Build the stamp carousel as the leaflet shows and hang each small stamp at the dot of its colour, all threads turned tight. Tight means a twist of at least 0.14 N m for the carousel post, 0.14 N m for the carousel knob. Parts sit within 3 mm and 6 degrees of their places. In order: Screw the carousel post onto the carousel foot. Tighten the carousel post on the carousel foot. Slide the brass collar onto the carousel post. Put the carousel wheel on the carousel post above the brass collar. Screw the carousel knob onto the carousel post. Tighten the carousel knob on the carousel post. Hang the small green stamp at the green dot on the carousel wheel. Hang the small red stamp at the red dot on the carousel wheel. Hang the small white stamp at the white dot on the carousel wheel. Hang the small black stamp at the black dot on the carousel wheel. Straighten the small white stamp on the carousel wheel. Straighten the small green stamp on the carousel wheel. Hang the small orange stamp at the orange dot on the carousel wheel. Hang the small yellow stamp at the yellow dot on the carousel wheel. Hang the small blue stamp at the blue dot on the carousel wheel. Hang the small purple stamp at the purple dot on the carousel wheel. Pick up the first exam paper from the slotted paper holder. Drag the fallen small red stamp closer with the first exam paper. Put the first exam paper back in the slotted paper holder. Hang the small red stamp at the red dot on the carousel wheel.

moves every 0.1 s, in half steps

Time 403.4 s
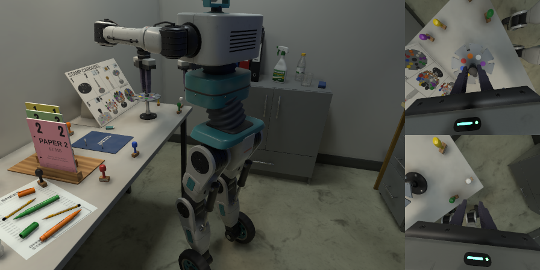C527 R479612610500600500586500552036e546523637 L422606581499600499574500432027e403527510

hold
hold
L496500502500504500500
L496500502500540500500
L496500502502584501500
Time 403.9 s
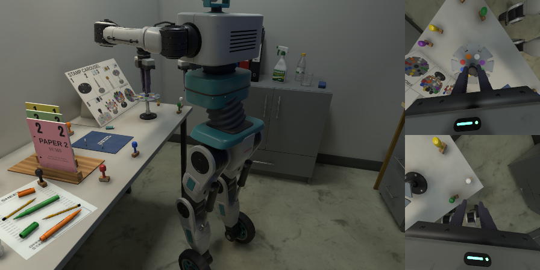C527 R479612610500600500586500552036e546523637 L422606581499600499565500424026e403528510

L496500502502606501500e498500499
L498500503500612500500
L498500503500612500500e500496497
L498500503502612501500
L498500503502612501500
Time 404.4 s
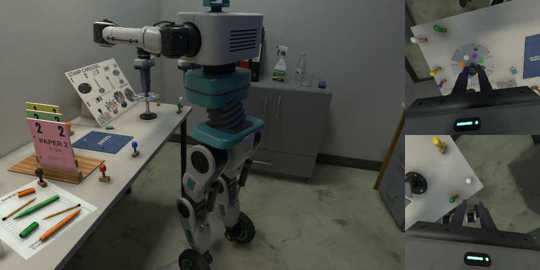C527 R479613610500600500586500552036e546523637 L422606581499600500469500405026e403528509

L498500503500612500500
L498500503500612500500e497500495
L498500503502612501500
L498500503502612501500e497498498
L498500503500606500500
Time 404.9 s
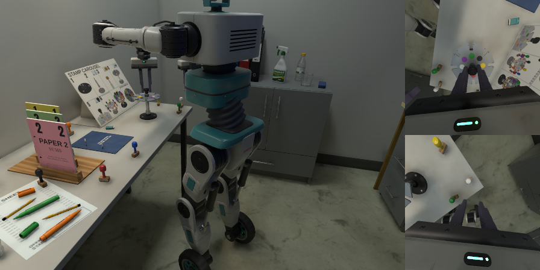C527 R479612610500600500586500552036e546523637 L422606581500600501401500488027e402529508

L498500503500570500500
L498500499500530500500
hold
hold
L497500498500502500511
hold
